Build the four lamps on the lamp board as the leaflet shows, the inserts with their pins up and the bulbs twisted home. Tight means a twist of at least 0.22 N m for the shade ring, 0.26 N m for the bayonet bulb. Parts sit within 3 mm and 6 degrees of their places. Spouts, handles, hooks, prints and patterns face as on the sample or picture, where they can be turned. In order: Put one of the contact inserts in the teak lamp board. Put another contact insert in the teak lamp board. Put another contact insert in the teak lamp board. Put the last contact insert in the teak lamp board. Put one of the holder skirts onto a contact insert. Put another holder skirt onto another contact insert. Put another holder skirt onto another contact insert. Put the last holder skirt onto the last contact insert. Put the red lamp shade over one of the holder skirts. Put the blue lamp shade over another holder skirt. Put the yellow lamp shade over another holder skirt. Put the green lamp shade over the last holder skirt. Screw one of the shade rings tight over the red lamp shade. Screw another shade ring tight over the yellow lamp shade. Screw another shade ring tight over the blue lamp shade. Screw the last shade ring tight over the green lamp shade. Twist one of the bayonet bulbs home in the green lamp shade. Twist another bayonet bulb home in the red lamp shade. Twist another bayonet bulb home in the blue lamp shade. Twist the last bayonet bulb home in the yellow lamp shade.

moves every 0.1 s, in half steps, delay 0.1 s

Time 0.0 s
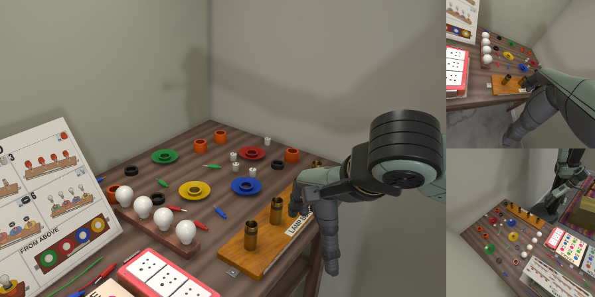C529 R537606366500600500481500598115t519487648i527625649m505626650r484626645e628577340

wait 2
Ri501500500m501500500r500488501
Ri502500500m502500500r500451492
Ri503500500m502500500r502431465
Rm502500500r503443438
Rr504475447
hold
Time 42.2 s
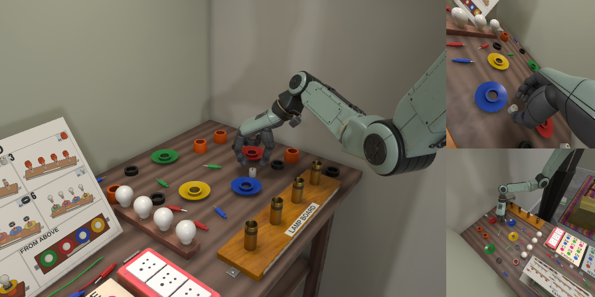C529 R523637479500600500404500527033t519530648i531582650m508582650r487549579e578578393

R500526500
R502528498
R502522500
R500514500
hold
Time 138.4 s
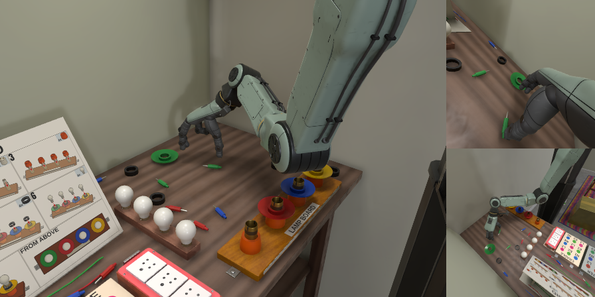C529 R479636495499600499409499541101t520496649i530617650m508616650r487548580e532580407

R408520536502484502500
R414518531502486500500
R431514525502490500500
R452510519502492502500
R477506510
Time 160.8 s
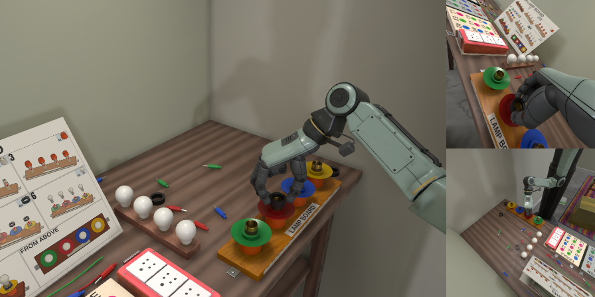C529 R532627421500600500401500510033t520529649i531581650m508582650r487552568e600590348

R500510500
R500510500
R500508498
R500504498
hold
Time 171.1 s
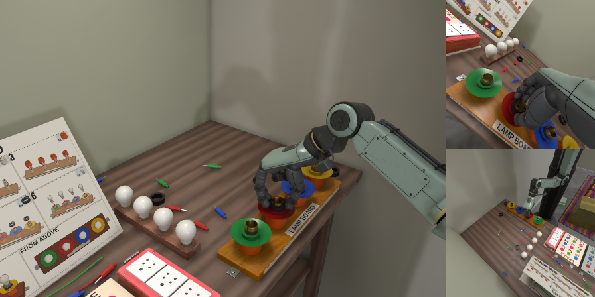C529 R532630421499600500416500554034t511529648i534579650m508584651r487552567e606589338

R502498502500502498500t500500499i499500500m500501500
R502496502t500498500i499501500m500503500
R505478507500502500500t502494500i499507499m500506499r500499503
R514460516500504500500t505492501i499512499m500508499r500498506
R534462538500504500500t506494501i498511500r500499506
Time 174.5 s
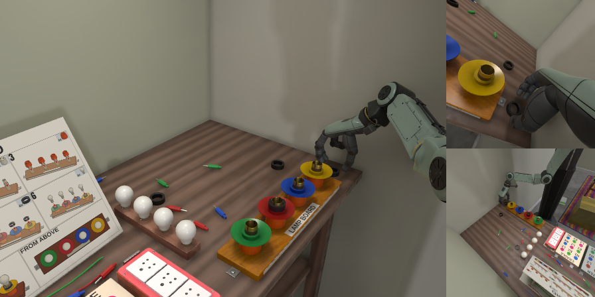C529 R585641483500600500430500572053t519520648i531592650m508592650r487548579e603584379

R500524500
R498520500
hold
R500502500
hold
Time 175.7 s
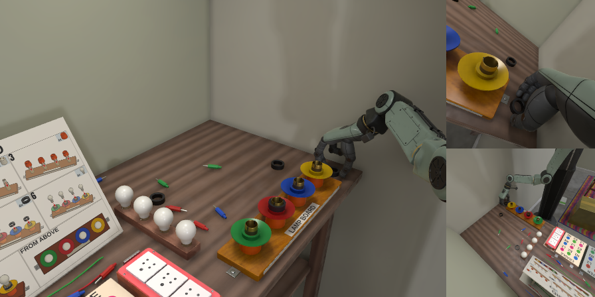C529 R585646483500600500430500572044t519524648i531588650m508587650r487548579e603584379

Rt500503500i500496500m500495500
Rt500504500i500496500m500495500
Rt500499500i500496500m501500500
Ri500496500m500501500
Rt500503499i499500500m500498499
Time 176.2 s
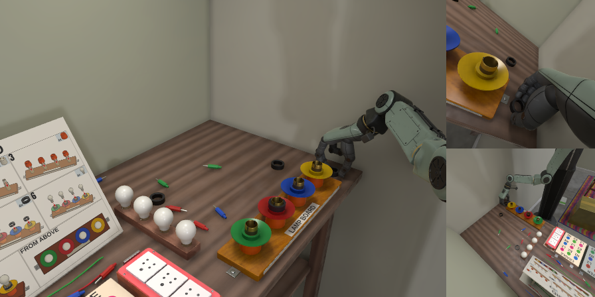C529 R585646483500600500430500572038t519526649i531582650m508583650r487548579e603584379

Rt501510499i499499500m500495499r500500498
Rt501511499m500495499r500500496
R500494498t501511498i500496499m500495498
R500470498500498500500i500495499m499494498r500500496
R498440498t500511498i500494499m499492498r500500497
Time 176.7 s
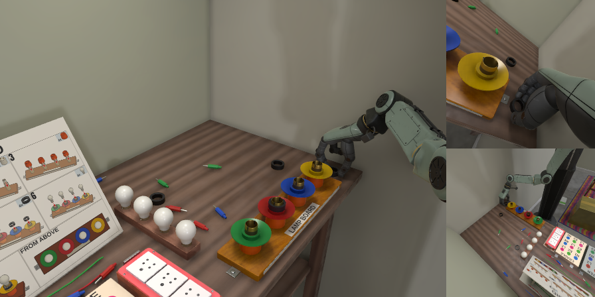C529 R585645483500600500430500572035t520528649i531582650m508582650r487548576e603584379

R489420489500496500500t500512498i499494499r500500497
R477414475500494502500t501514497i499493498m500492498r500501497
R458424459498494502500t501516496i499493498m500492497r500501497
R444442444498494500500r500501497
R438462437498494500500t501516497r500501497
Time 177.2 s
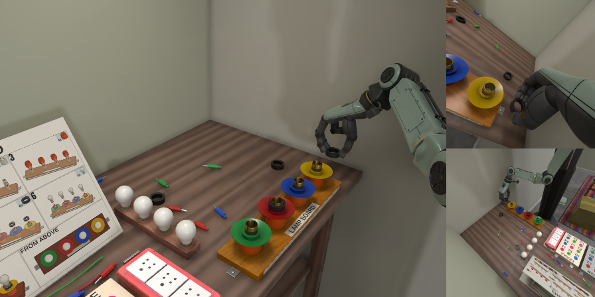C529 R578624476500600500427500569034t520528648i531582650m508581650r487549570e601586373

R440478439498494500500
R455500455r500502499
R473516473
R489516487500498502500
hold
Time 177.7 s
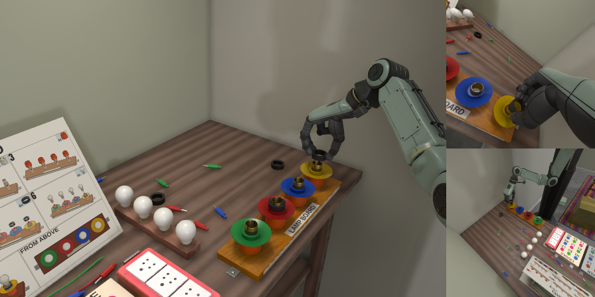C529 R566622463500600500425500566034t520528649i531582650m508581650r487552568e599588365

hold
R498500500
hold
hold
hold
R500502500
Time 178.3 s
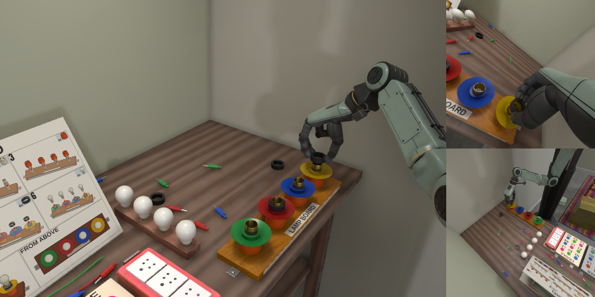C529 R566622463500600500425500566034t520528649i531582650m508581650r487552568e599588365

R498506500
R498510498
R500510498
R500510500t500516497
R500510500
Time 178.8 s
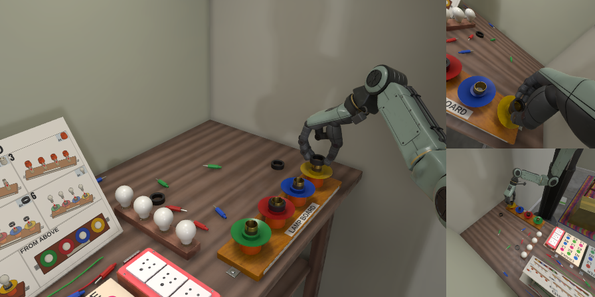C529 R565625463500600500425500566034t519528649i531581650m508581650r487552568e599588364

R500510500
R500510500
R500510500
R500510500
R500510500
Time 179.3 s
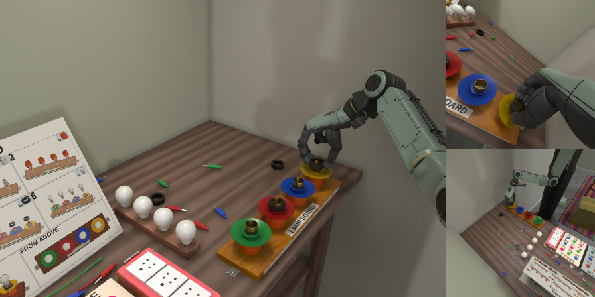C529 R565628463500600500425500566034t519528649i531581650m508581650r487552568e599588363

R500510500
R498506500
R498504500
hold
hold
R498504500500526500500
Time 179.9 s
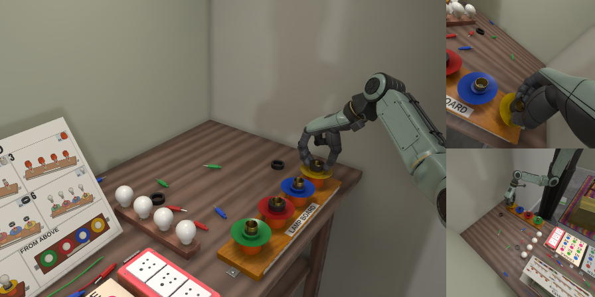C529 R566629463500600500425500566034t519528649i531581649m508581650r487552568e599588363

R498504500500552500500
R498504500500560500500
R500504500500560500500
R500504500500560500500
R500504500500560500500
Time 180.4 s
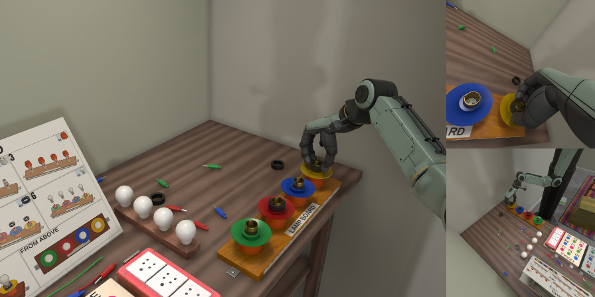C529 R565629463500600500463500593034t518528649i531581649m508582650r487552568e599589355

R500502498502558500500
R500502498502540498500
R500502500500518498500
hold
hold
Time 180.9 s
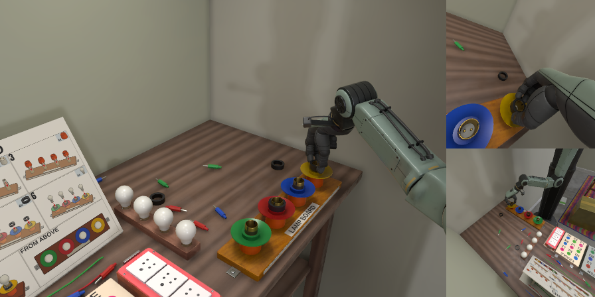C529 R565629463500600500498500600034t518528649i531581650m508582650r487552568e598589354

R499504506t502510498i499496499m500494498
R498504514t500502500i500499500m500499500
R490506521t500501500i500501500m500501500
R479508526500498500500t500502500m500503501
R466506535500484500500t501504499i500503500m500503500
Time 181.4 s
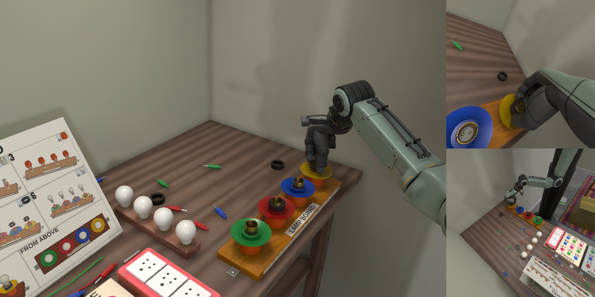C529 R564629465500600499498501600041t516521649i531581649m508581649r487552568e597589357

R459502544502470500500t502507499m500502500
R476500556504464500500t501509499i500504500m500504500
R504500557502462502500t498507499i500508500m500507500r500498504
R532498536502460502500t496501499i500508500m500508500r500497507
R550498505502460500500t495497499r500497508
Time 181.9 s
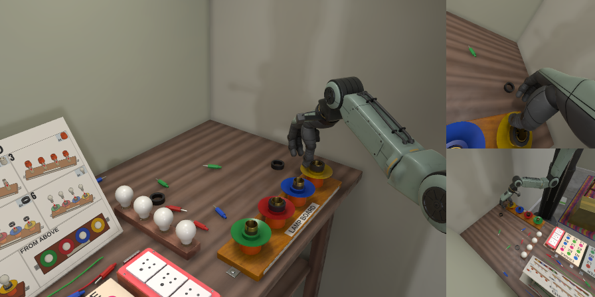C529 R559630477500600499469501595044t523525649i531588649m508589650r487550570e595587369

R545500471500462500500t494493500i500503501r500499507
R526502446500462502500t497489501
R495502437500462500500t501487501
R468502440500462500500t505489501r500500501
R446500460500462500500t508495501r500500501
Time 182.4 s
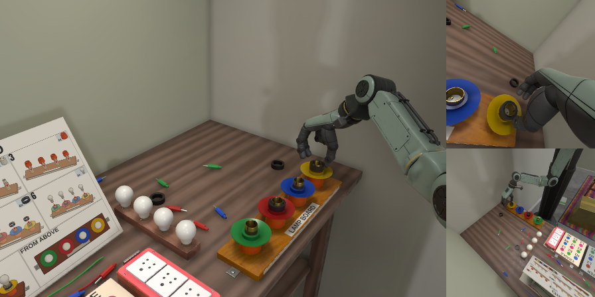C529 R565630468500600500437500578057t512517648i531593650m508593650r487548579e599588363

R435500483498462500500t508500501
R442500512498462502500t505504501
R460500536500462502500t502507500
R489498545500462502500t499507500
R519498544502462500500t494507500
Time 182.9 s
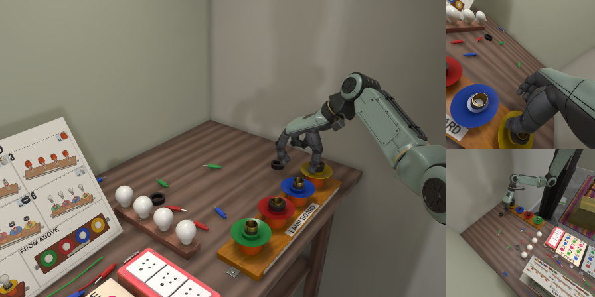C529 R551630468500600500414501550057t528517649i531593650m508593650r487548580e596585376

R546500525502464500500
R559500498500470502500t490493500
R552502467498482502500t494487501
R532502447t499485501
R503500440t505488501
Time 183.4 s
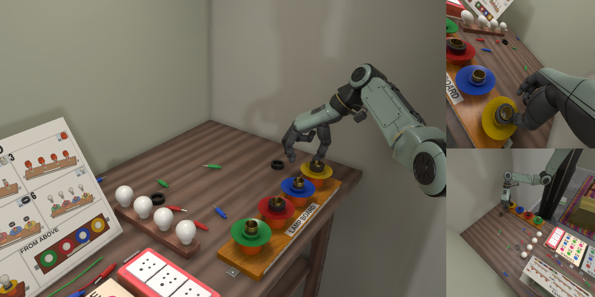C529 R562630469500600500404500528052t511522648i531593650m508593650r487548580e599584379

R476500447t508495501
R453502471t508501501
R444502500500500500500t506505500
R453502529t503508500
R471502549t499509500
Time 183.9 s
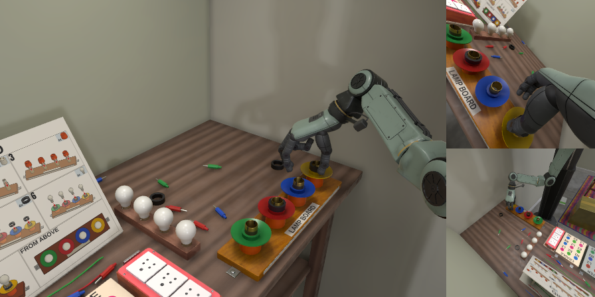C529 R553630461500600500404500528062t524511649i531593650m508593650r487548580e596585375

R502500557t494508499
R533500552t492504499
R555498528t491498500
R563498499t493492501
R550500467t498489501
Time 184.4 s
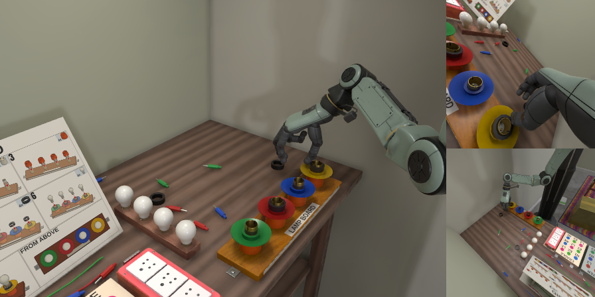C529 R557630472500600500404500528044t517529647i531593650m508593650r487548580e598582383

R526502446t502489501
R496502441t507492501
R471500451t509498501
R450502474t509503501
R441502502t506507501
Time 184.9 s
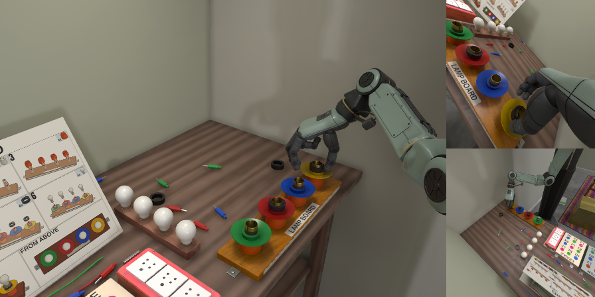C529 R558630460500600500404500528063t518511649i531593650m508593650r487548580e598586372

R450502533t503509500
R472502555t499508500
R510500559t496505500
R541498547t496502500
R561498517t496498500
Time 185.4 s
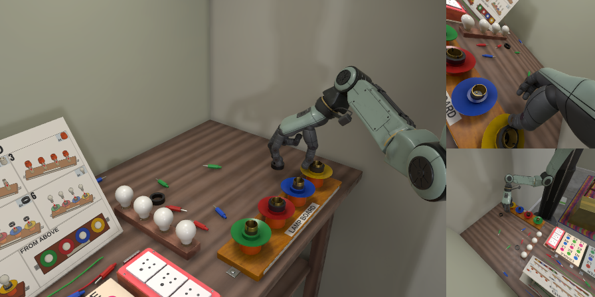C529 R551630471500600499404500528049t522525649i531593650m508593650r487548580e596582384

R562498487t497494500
R547500459t500490500
R530502445t504485501
R525506452t508483502
R522508468t512488502
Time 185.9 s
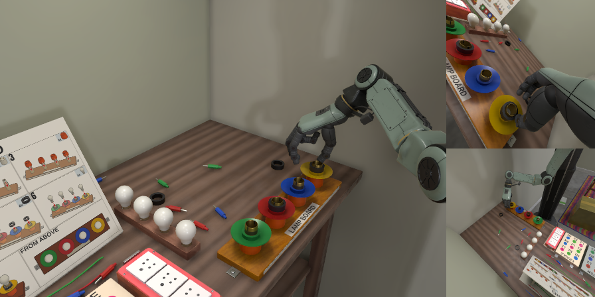C529 R563629466500600500404500527054t511519647i531593650m508593650r487548580e599585376

Rt506498501
R504500500t501504500
Rt500506500
Rt499504500
hold
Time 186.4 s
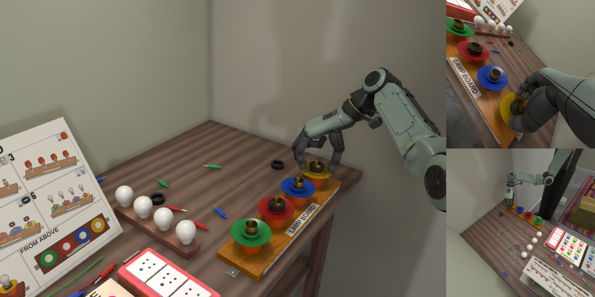C529 R565630464500600500404500528055t520518649i531593650m508593650r487548580e600585375

hold
hold
R502500500
hold
hold
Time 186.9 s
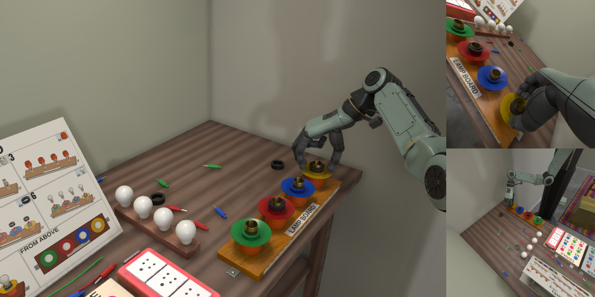C529 R566630463500600500404500528055t520519649i531593650m508593650r487548580e600585375

hold
Rt500503500i500496500m500497500
Rt500505500i500494500m500495500
Ri500494500m500495500
Rt500504500i500494500m500495500
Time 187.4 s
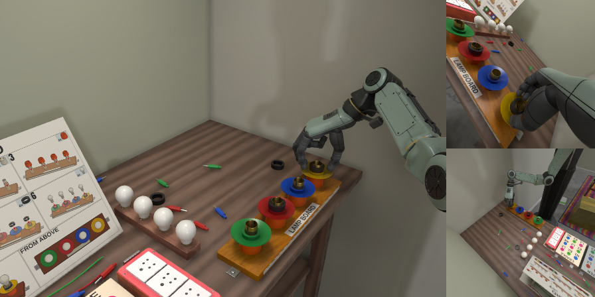C529 R566630463500600500404500528047t520523649i531588650m508589650r487548580e600585375

Rt500504500i500494500m500495500
Rt500504500i500493500m500495500
Rt500505500i500493500m500495500
Rt499500500i500498500m500495500
Rt500510498i499494498m500496499r500500499
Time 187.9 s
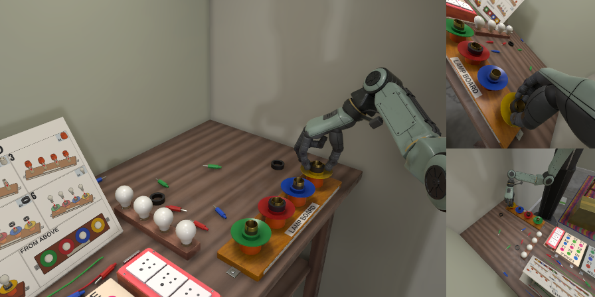C529 R565630463500600500404500528036t520526649i531581651m508582650r487548580e600585375

Rt501521495i499489497m500492497r500500496
Rt502529491i498485495m500488495
Rt502528492r500500496
Rt502529492i498484495m499487495r500500497
Rr500500497
Rr500501497
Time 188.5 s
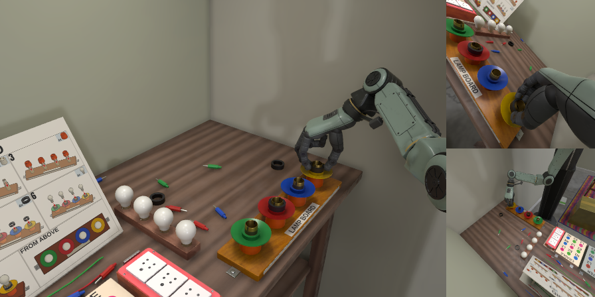C529 R566630463500600500404500528033t520529649i531579650m508581650r487549574e600585375

hold
R500500500500516500500r500501497
R500500500500546500500
R500500500500566500500r500501497
R500500500502570500500
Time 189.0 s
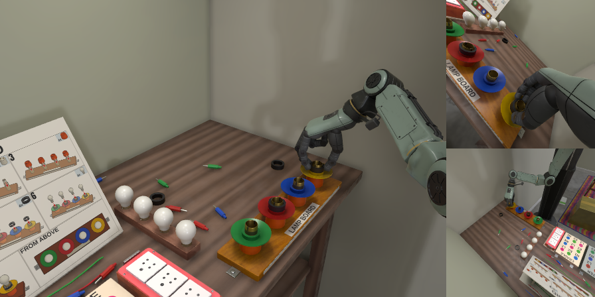C529 R565630463500600499413500549032t516529648i532578650m507582650r487550569e600587367

R500498502502568498500t509528492m500485495r500501498
R502498502500566498500t512528492
R502498502500556500500
R504498502502532500500t515528492i496487496m499484494
hold
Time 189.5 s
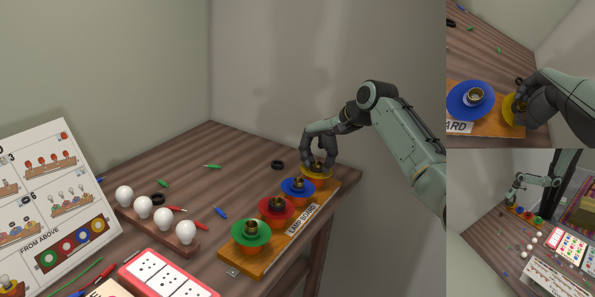C529 R565630463500600500452500588030t511530648i533576649m509583650r487551567e599589356

Rt518528492
hold
Rt513519496i497492498m499489496
R504496502t502505499i499498499m500497499
Rt499500500i500500499m500501500
R504496502t499499500i500500499
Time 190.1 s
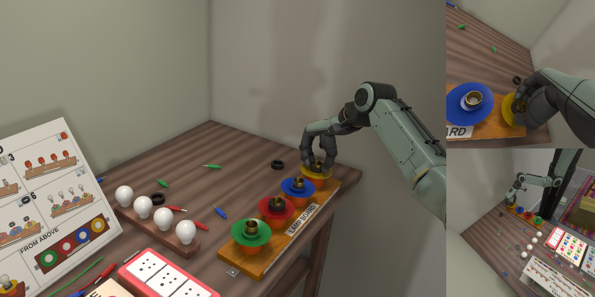C529 R565630463500600500454500589033t511528648i533578650m508584650r487551567e599589355

Rm500501500
Rt500500499i499500500m500501500
R500492502t500497500i499502500m500504500
R495472508498496500500t503493500i499509500m500506500r500498505
R484460520498492500500t506492501i498513500m500508500r500497507
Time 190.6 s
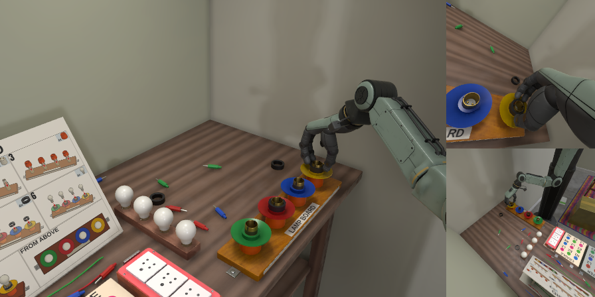C529 R565627464500600500454500589042t512525648i532583650m508588650r487550568e599589357

R465468546500490500500t506495500i499509500r500497508
R448484569500490500500t504498500m500502499r500500507
R441496578500490500500t503500500
R441506576500488500500r500501503
R446520573500488500500i499500500
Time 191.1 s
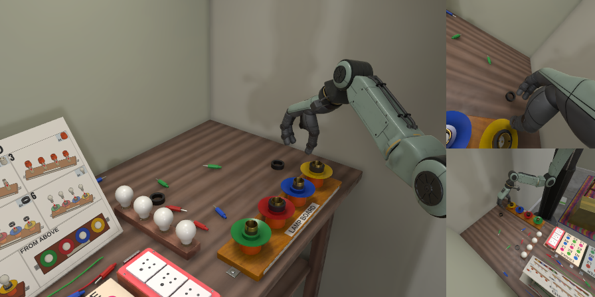C529 R552623482501600500445501584053t519520648i531592650m508592649r487549579e593584378

R453538563500490502500
R467558543502490502500
R483568524502492500500
R495562508502494500500
R500544500502496502500
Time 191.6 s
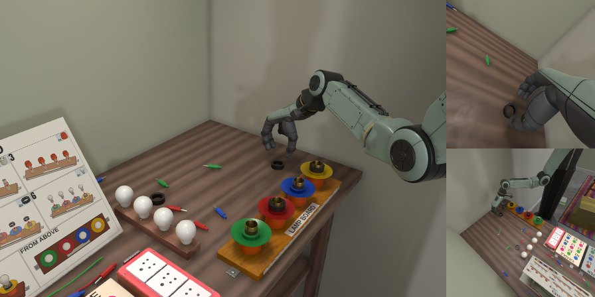C529 R544637493501600499438501578053t519520648i530592650m508593649r487549579e589579389

R502524496502498500500
R502508498502498500500
R500502498
hold
hold
R500510500
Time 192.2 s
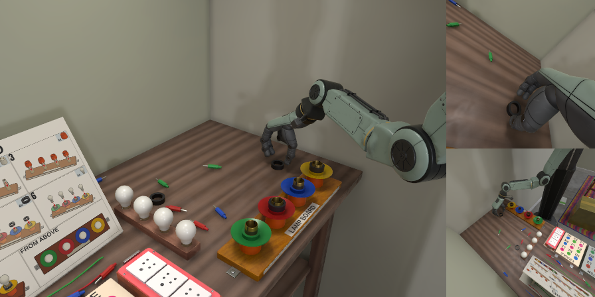C529 R544640492500600500437500578053t519520648i530592650m508593649r487549579e589579389

R500522500
R500524500
R502520500
R502510500
hold
